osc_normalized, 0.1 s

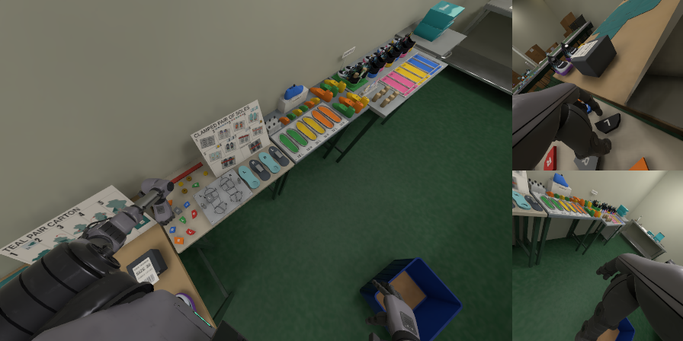R 296 -373 259, 0 0 -100, 100 0 0, 96, tips 15 -12 123, 26 105 124, 5 106 125, -16 106 122, -40 102 103. L 112 530 19, 0 1 -100, 74 67 0, 27, tips 15 -17 124, 23 -75 126, 5 -43 74, -11 -40 66, -27 -38 59. Base. Head 32 64. Camera 213 33 957, 37 23 -90, 53 -85 0

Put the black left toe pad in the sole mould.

[0.000, 0.000, 0.000, 0.000, 0.000, 0.000, -1.00, 0.000, 0.000, 0.000, 0.000, 0.000, 0.000, 0.000, 0.000, 0.000, 0.000, 0.000, 0.000, 0.000, 0.000, 0.000, 0.006, 0.000, -0.003, 0.000, 0.000, 0.000, 0.47, 0.000, 0.023, 0.000, -0.001, -0.012, 0.000, 0.000, 0.000, 0.000, 0.000, 0.000, 0.000, 0.000, 0.000, 0.000, 0.000, 0.000, 0.000, 0.000, 0.000]
